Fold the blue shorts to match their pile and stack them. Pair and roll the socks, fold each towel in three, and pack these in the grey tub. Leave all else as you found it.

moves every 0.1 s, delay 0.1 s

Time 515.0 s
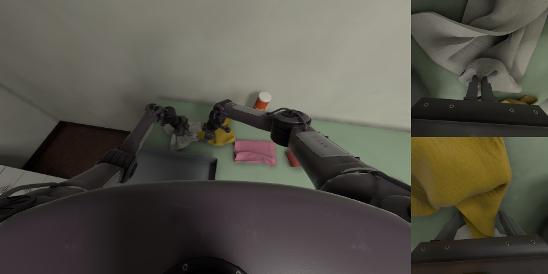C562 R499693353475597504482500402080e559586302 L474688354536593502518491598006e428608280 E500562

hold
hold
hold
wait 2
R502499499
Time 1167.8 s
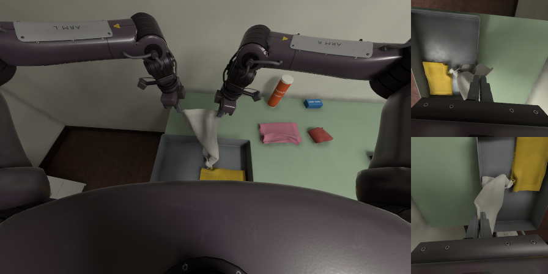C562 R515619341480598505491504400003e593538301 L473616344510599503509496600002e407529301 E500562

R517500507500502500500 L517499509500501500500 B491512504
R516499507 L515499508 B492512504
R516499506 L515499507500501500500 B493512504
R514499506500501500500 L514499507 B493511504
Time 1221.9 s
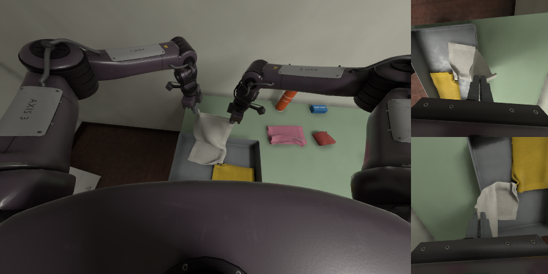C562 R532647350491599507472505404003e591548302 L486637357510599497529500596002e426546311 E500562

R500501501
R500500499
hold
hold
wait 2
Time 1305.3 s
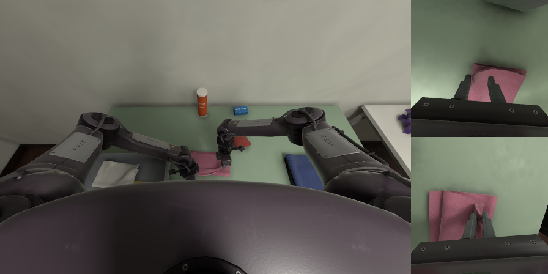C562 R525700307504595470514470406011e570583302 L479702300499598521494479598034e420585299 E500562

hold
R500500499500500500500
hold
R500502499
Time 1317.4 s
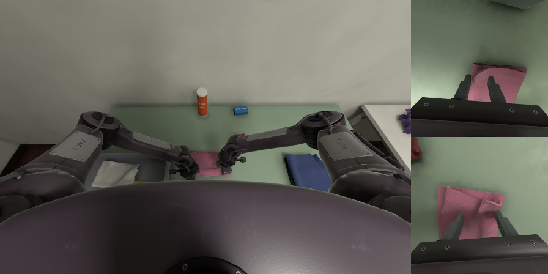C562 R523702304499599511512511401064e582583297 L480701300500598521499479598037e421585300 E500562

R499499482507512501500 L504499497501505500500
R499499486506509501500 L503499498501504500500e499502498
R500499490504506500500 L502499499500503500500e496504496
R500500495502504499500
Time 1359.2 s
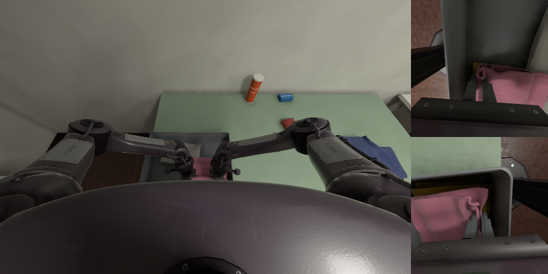C562 R514702288498599489498489401007e576588297 L476701289501599489502511599010e414588295 E500562

hold
hold
R501501499500500500517 L500500499500500500516
hold
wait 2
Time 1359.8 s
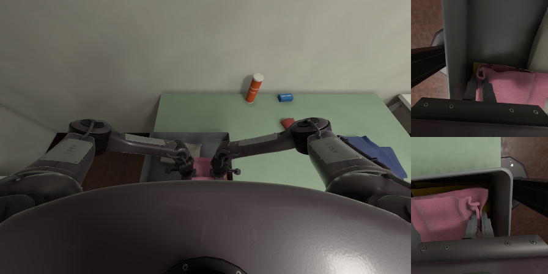C562 R514702288498599489498489401007e576588297 L475701289501599489502511599018e414588295 E500562

hold
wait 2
R500499500
hold
hold
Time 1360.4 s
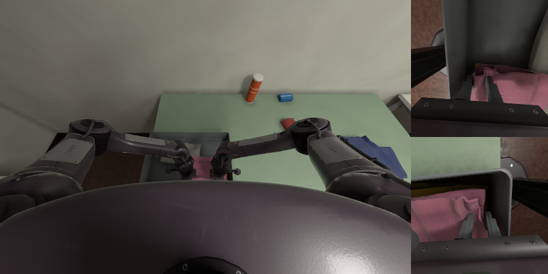C562 R514702288498599489498489401024e576588297 L475701289501599489502511599026e414588296 E500562

hold
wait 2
R500499498499500499500 L500498498498500500500
R500496497498500499500 L500496496497500499500
R500490497 L500491497498500499500
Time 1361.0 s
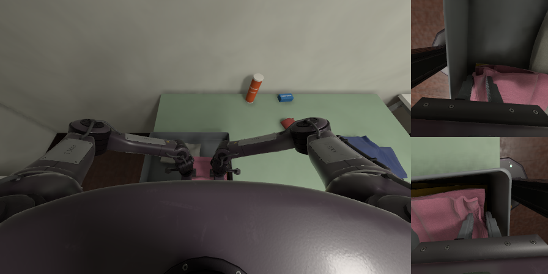C562 R514701287499599487498487401024e576588297 L475701288502599487502513599026e414587295 E500562

R500484498 L500485499499500500500e498491505
R500482499 L500482500
R501482500 L500483500
R502483501 L499484501
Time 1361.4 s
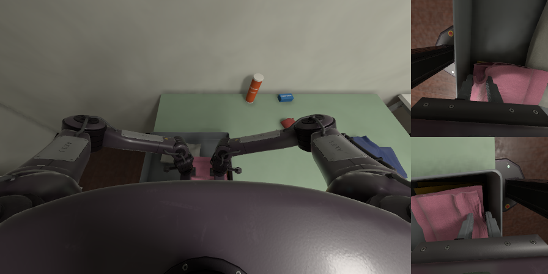C562 R514694287499599487498487401024e578585298 L475694288502599486502514599026e412584297 E500562

R502484502500500501500e506489504 L498484502501500499500
R503485504501500501500 L497484504
R505485505502500501500 L496485505501500499500
R506485506502500502500 L496486505502500499500
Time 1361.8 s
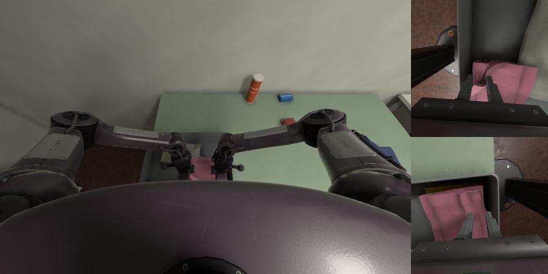C562 R516687289497599489498489401024e582581299 L474687290503599487502513599026e408580297 E500562

R508485506502500502500 L495486506503500498500
R508485507503500502500 L495486507503500498500
R508486507503500502500 L494487508502499498500
R507490506502500501500 L495490507502499499500
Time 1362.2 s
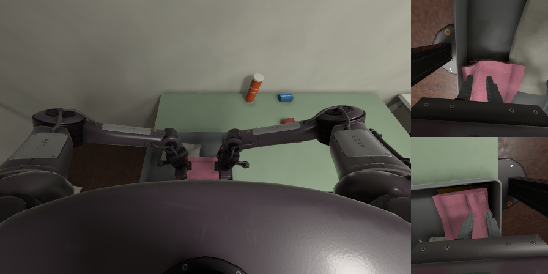C562 R519681293494600492499492400024e589576298 L472681294506599491501509600026e403576296 E500562

R505493504501500501500 L497493504502500499500
R503496501 L498496502
hold
hold
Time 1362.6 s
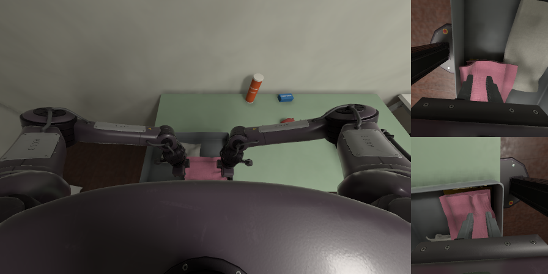C562 R521679294493600493499493400024e591575297 L471679295507600493502507600026e401574295 E500562

R500500499
L501500499500500500494
L504504498501500501500
L508509498502500502500
L511513498503500503500
L513517498503500503500e522511508
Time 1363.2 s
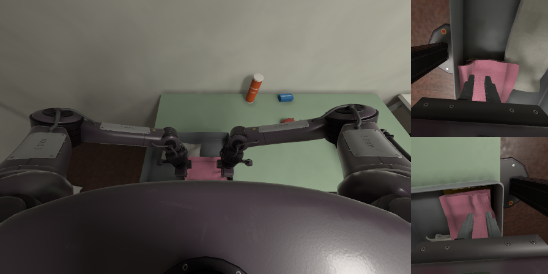C562 R521679294493600493499493400024e591575297 L474683295504600495501505600020e406578297 E500562

L512519498503500503500
L510520498503500503500
L508520498
L506520499502500501500
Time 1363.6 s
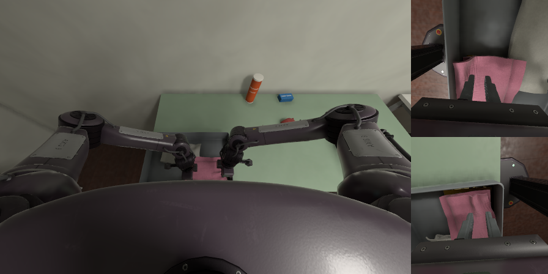C562 R521679294493600493499493400024e591575297 L478692294500600499501501600020e414583298 E500562

L503521498
L502520498
L501516499
L501511500
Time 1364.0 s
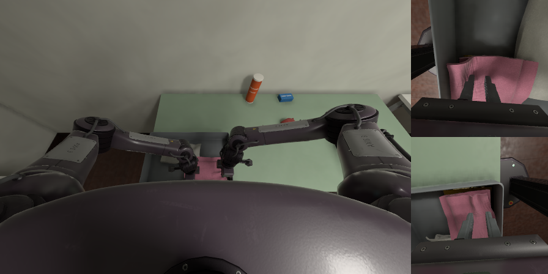C562 R521679294493600493499493400024e591575297 L480701294500600500501500600020e418588297 E500562

L500506500
hold
hold
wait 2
L500501499
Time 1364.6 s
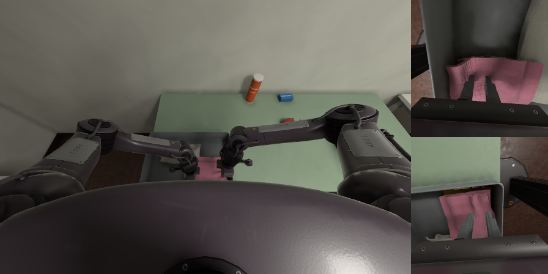C562 R521679294493600493499493400024e591575297 L480702294500600500501500600020e418589297 E500562

hold
L500501499
L500501499
L500502499
hold
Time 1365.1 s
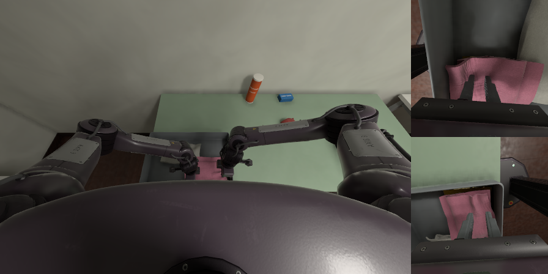C562 R521679294493600493499493400024e591575297 L480703294500600500501500600020e418589296 E500562

hold
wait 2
L499501500
L499501502
L499500504
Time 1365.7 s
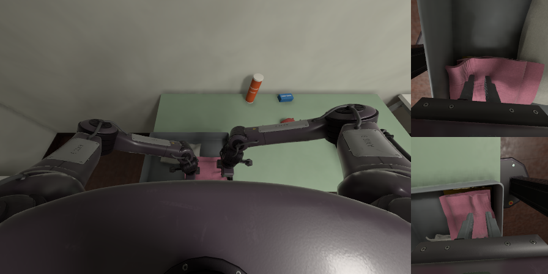C562 R521679294493600493499493400024e591575297 L480703295500600500501500600020e418589296 E500562

L500500506
L500501506500501500500
L500500506
L499500507
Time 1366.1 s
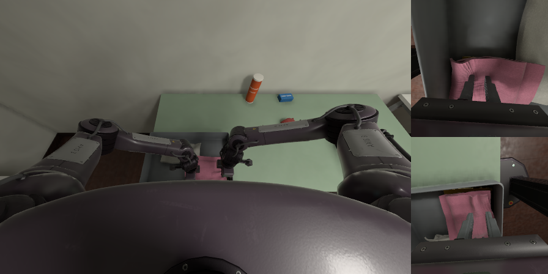C562 R521679294493600493499493400024e591575298 L480703297500600499502501600020e419589297 E500562

L499500507
L499500506
L500500506
L500501506
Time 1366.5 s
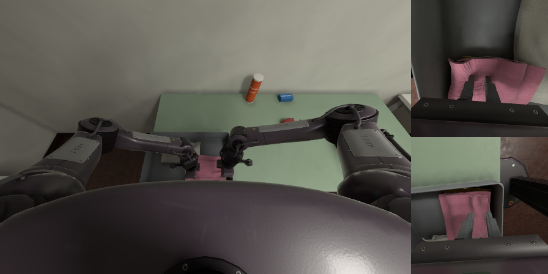C562 R521679294493600493499493400024e591575298 L480703299500600499502501600020e419588297 E500562

hold
L499500502
hold
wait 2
L499495502
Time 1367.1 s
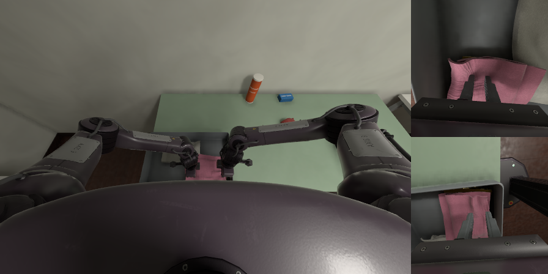C562 R521679294493600493499493400024e591575298 L480703300500600499502501600020e419588298 E500562

L499488502501499500500
L498482501
L497479500501500499500
L496477499
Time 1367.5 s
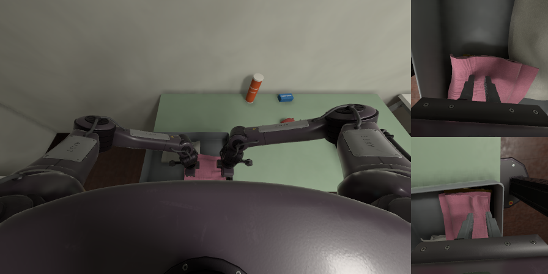C562 R521679294493600493499493400024e591575297 L479697301500600500501500600020e416585298 E500562

L494477498499500499500e489487503
L492478497498500499500e487486502
L490479497498500498500e484486499
L489479496497500497500
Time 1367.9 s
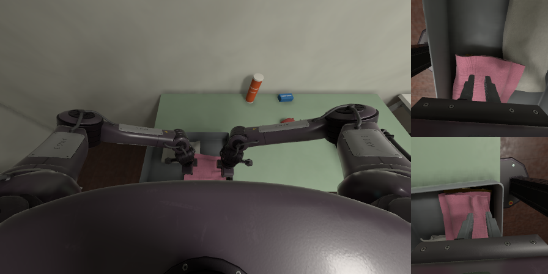C562 R521679294493600493499493400024e591575297 L476687300502600499502501600020e409579298 E500562

L487481495496500497500
L489485496497500497500
L492490496498500497500
L496494497
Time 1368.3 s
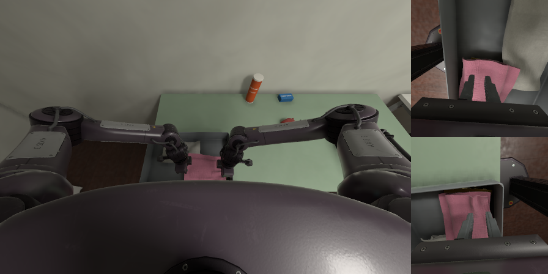C562 R521679294493600493499493400024e591575297 L472680299507600494502505600020e401574295 E500562

hold
hold
hold
hold
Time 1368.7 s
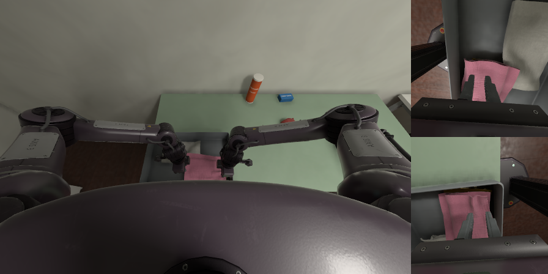C562 R521679294493600493499493400024e591575297 L471679299508600494502506600020e401574295 E500562

L500500499
L499501499
hold
hold
hold
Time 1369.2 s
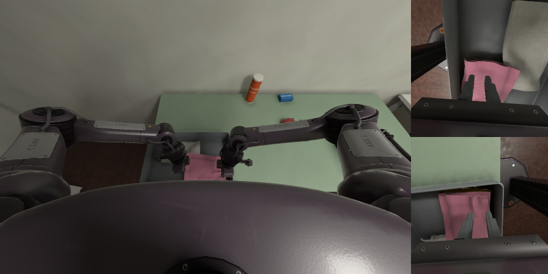C562 R521679294493600493499493400024e591575297 L471680299508600494502506600020e401574295 E500562

B501498500
B503492500
B506484500
B510475500
B513467500
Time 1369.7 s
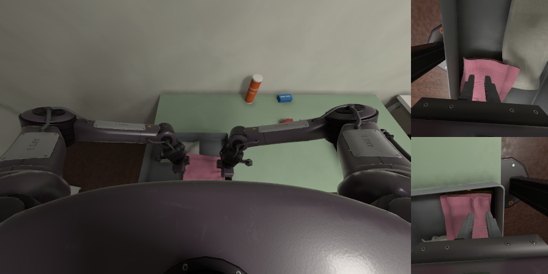C562 R522679294494600493499493400024e595575299 L471680299508600494502506600020e404574297 E500562

B516460500
B519454499
R501499499501500500500 B521448499
B522444500
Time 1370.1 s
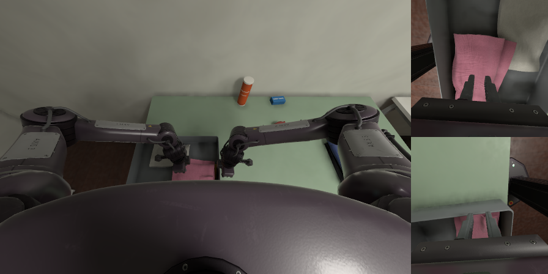C562 R521679294493600493499493400024e595575299 L471680299508600494502506600020e404574297 E500562

B523441500
B524439499
B525437499
B525438500
